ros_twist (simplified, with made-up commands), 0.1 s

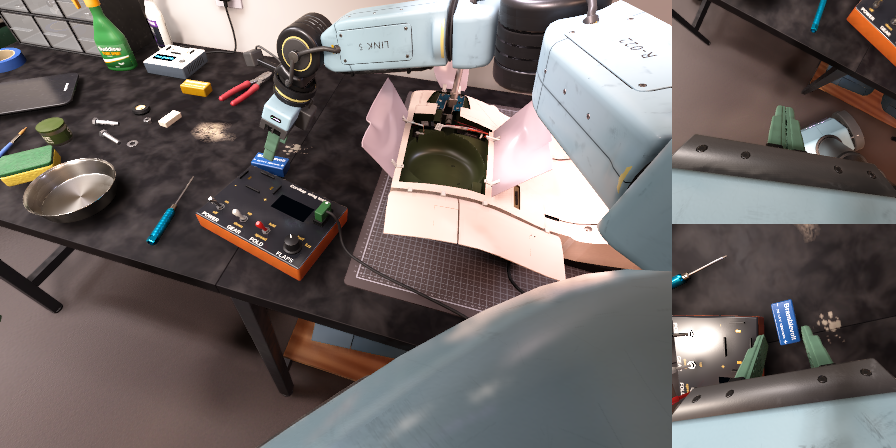R 597 -226 921, 29 24 -93, 64 -77 -1, 48. L 393 189 999, 39 -17 -90, -57 -82 -9, 0. Camera 86 -41 1323, 54 -34 -77, -53 -85 0

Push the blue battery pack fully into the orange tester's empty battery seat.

right_twist: {linear: {x: 0.022, y: 0.018, z: -0.081}, angular: {x: 0.00, y: 0.00, z: 0.00}}
right_gripper: {position: 0.048}
left_twist: {linear: {x: 0.000, y: 0.000, z: 0.000}, angular: {x: 0.00, y: 0.00, z: 0.00}}
left_gripper: {position: 0.005}
